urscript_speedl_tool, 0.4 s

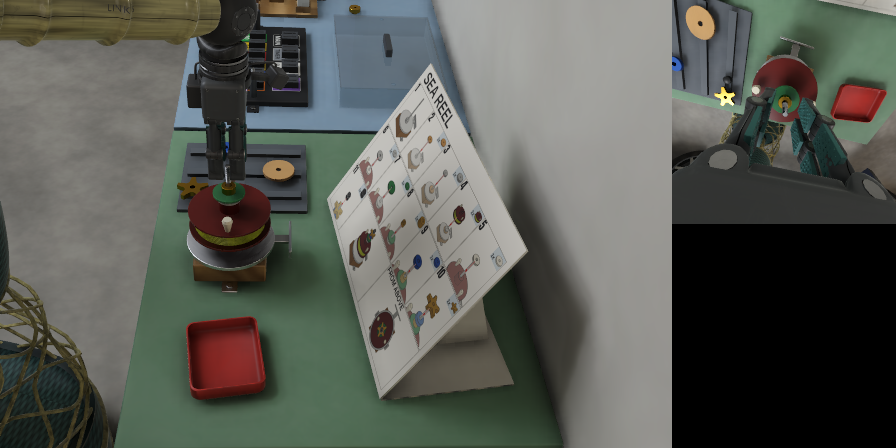R -117 686 896, -1 100 0, 3 0 -100, 32. Camera 881, 4 67 74, 100 -6 0

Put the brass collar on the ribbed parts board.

speedl(in_tool([0.000, 0.003, 0.084, 0.00, 0.00, 0.00]), a=5)
rq_move(181)
